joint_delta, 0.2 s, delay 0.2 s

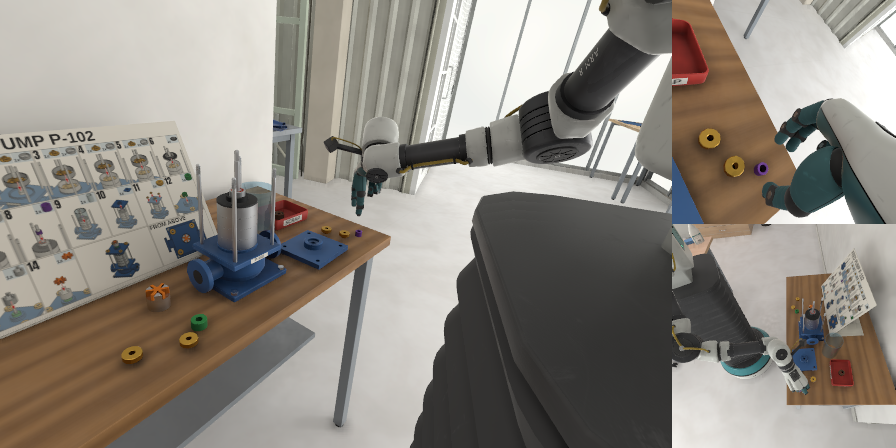R joints -14 55 82 17 -63 86, 313 -663 91, 1 1 -100, 22 -98 0, 42, tips 15 18 124, 24 76 126, 6 76 125, -10 40 66, -21 39 60. Torso joints 426. Base. Camera 211 210 435, 16 -90 -42, -97 -22 10

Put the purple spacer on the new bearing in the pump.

R538453413462539487499t500500500i500500500m500500500l500500500 B500500500
